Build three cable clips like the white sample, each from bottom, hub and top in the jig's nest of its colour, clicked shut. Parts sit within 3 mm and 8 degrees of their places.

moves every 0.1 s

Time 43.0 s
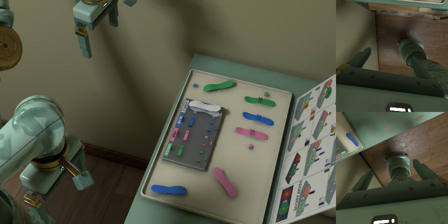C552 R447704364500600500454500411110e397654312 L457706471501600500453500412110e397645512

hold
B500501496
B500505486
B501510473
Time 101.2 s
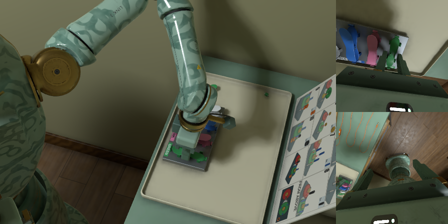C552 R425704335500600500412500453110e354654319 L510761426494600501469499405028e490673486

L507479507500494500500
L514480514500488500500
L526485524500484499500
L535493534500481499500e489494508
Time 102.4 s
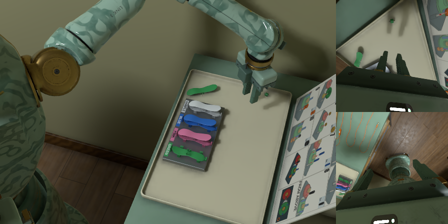C552 R424704335500600500412500453110e354654319 L554754467498600498551499414025e489673487

L539508537501479498500
L533514531502479498500
L522517521502481499500
L511518510501483499500
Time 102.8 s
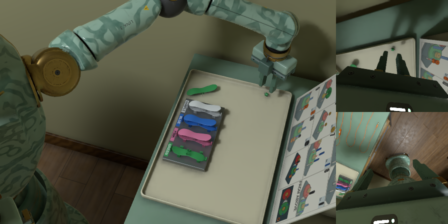C552 R425704335500600500412500453110e354654319 L566760478499600499573500432025e497682481

L504512504501489499500
hold
hold
hold
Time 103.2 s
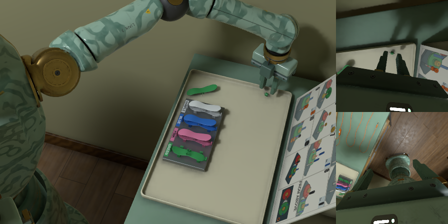C552 R424704335500600500412500453110e354654319 L567762479500600499577500437025e498684479

hold
L499507499500502500500
L499514499500503500500
L500515499
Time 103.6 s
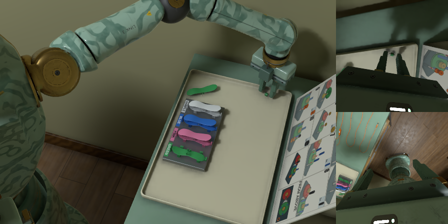C552 R425704335500600500412500453110e354654319 L567766479500600500576500435025e498685479

L500511500
hold
hold
hold
L500500500500500500490
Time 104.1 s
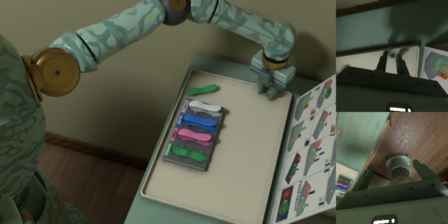C552 R425704335500600500412500453110e354654319 L567768479500600500576500435025e499687478

hold
hold
hold
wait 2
L499492500
